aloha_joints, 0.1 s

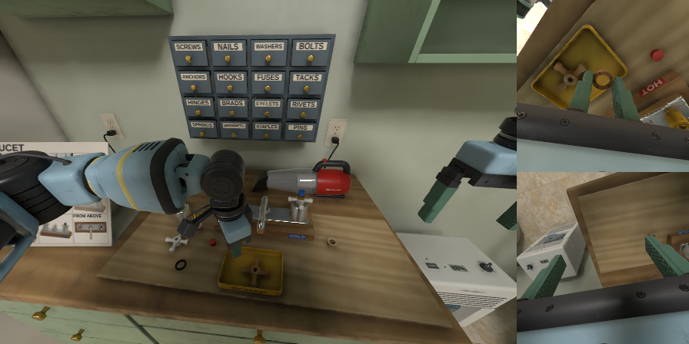R joints 140 58 -88 109 -68 108 -126, 425 -302 244, -1 0 -100, 0 100 0, 110. L joints 119 31 -91 112 95 -90 25, 432 102 81, 0 0 -100, 82 57 0, 27. Torso joints 434. Base. Head 7 32. Camera 188 11 455, 84 11 -54, 12 -99 0
[2.085, 0.549, -1.594, 1.962, 1.659, -1.568, 0.445, 0.25, 2.439, 1.019, -1.538, 1.901, -1.188, 1.887, -2.197, 1.00, 0.434, 0.000, 0.000, 0.000, 0.125, 0.567]

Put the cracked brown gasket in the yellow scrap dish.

[2.053, 0.547, -1.606, 2.002, 1.621, -1.550, 0.328, 0.23, 2.440, 1.019, -1.537, 1.901, -1.187, 1.888, -2.197, 1.00, 0.434, 0.000, 0.000, 0.000, 0.126, 0.566]
